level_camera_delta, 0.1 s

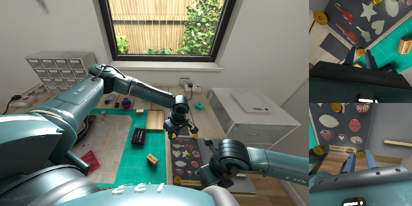R 201 492 130, 1 100 -1, 95 0 31, 31. L 97 494 328, -2 100 0, -87 -2 -50, 31. Base. Head 28 40. Camera 545, 0 64 77, 100 0 0

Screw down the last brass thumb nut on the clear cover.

R500500500500445501500 L500500499501446500500 B500500500 E499500
